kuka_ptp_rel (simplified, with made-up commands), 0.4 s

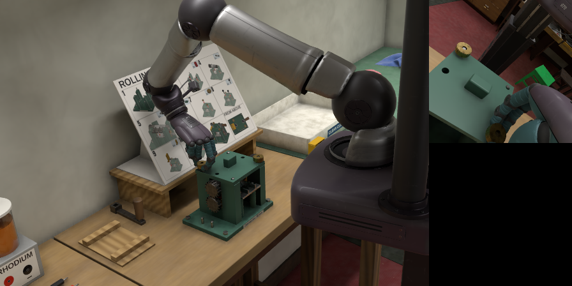R joints -6 64 -30 71 23 88 164, 502 -108 157, 0 0 -100, -98 19 0, 18, tips 16 30 124, 25 64 125, 6 62 126, -10 43 56, -22 42 50. Torso joints 859. Camera -195 950 798, 48 -77 -42, -86 -50 -6

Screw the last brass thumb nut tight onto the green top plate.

PTP_REL {A1 0.65, A2 0.00, A3 -0.17, A4 -0.08, A5 1.60, A6 0.38, A7 2.29}
GRIP(3.1)
SET_thumb({thumb_x -2.0, thumb_y -8.3, thumb_z 2.2})
SET_index({index_x 0.6, index_y 3.6, index_z 0.5})
SET_middle({middle_x -0.5, middle_y 3.4, middle_z 1.5})
